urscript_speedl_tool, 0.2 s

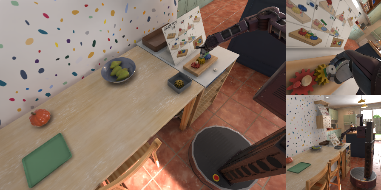R 360 714 844, -1 100 0, 19 1 98, 20, tips 11 23 104, 20 56 105, 5 56 105, -8 35 48, -18 34 43. Base. Camera 809, -9 81 59, 99 11 0

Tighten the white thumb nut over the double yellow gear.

speedl(in_tool([0.002, 0.001, -0.006, -0.03, -0.01, 1.76]), a=5)
rq_move(238)
set_thumb([-0.006, -0.008, 0.000])
set_index([-0.001, 0.005, -0.005])
set_middle([0.000, 0.005, -0.001])
set_ring([0.000, 0.000, 0.000])
set_little([0.000, 0.000, 0.000])
set_base([0.000, 0.000, 0.00])
